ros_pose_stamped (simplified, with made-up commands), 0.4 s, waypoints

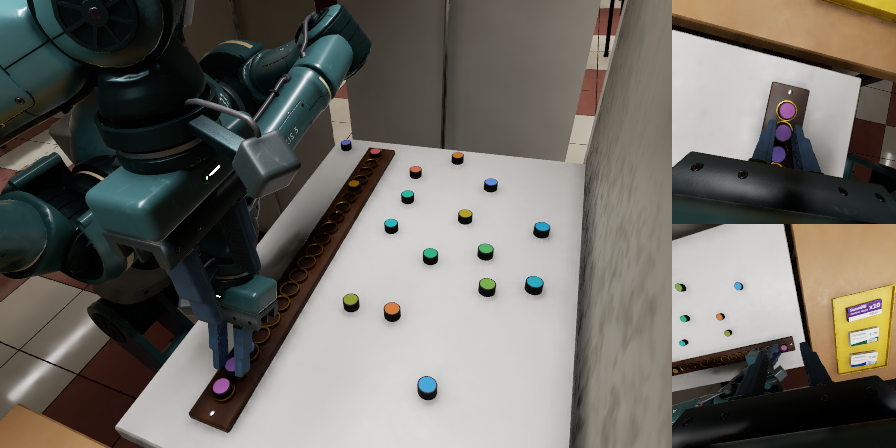R 399 -311 280, 0 0 -100, 0 -100 0, 44. L 289 -256 40, 0 -38 -93, -100 0 1, 22. Base. Camera 607 -492 532, -38 67 -63, 91 40 -12
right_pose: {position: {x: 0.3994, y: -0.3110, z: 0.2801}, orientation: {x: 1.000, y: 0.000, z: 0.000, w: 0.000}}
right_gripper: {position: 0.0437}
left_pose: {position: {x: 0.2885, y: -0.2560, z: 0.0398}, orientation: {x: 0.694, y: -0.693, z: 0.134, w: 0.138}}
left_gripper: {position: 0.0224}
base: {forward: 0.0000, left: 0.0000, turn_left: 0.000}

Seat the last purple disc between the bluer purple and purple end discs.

right_pose: {position: {x: 0.3994, y: -0.3109, z: 0.2801}, orientation: {x: 1.000, y: 0.000, z: 0.000, w: 0.000}}
left_pose: {position: {x: 0.2887, y: -0.2560, z: 0.0352}, orientation: {x: 0.695, y: -0.693, z: 0.134, w: 0.138}}
left_gripper: {position: 0.0145}
base: {forward: -0.0002, left: 0.0001, turn_left: 0.000}
